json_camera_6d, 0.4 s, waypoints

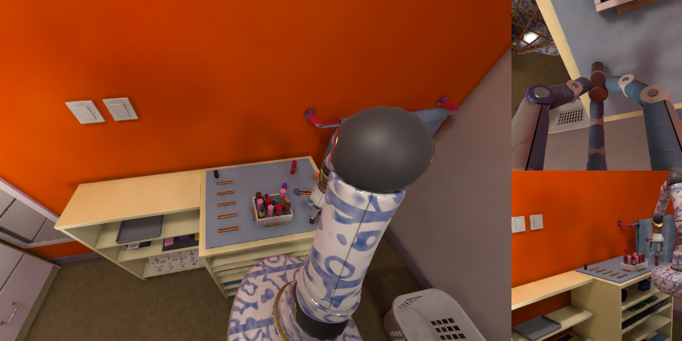R 227 157 710, 0 69 73, 58 -59 56, 22, tips 0 -17 147, 17 10 147, -17 10 147. Base. Camera 1551, 0 -68 -73
{"arm": {"position": [0.227, 0.157, 0.710], "rotation": [-0.814, -0.423, 0.399, 0.581, -0.593, 0.558], "gripper": 0.022, "thumb": [0.000, -0.017, 0.147], "index": [0.017, 0.010, 0.147], "middle": [-0.017, 0.010, 0.147]}, "base": [0.000, 0.000, 0.000]}

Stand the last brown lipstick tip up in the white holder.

{"arm": {"position": [0.226, 0.150, 0.703], "rotation": [-0.814, -0.421, 0.401, 0.581, -0.595, 0.554], "gripper": 0.003, "thumb": [0.000, -0.008, 0.143], "index": [0.006, 0.004, 0.142], "middle": [-0.006, 0.003, 0.142]}, "base": [0.000, 0.000, 0.000]}
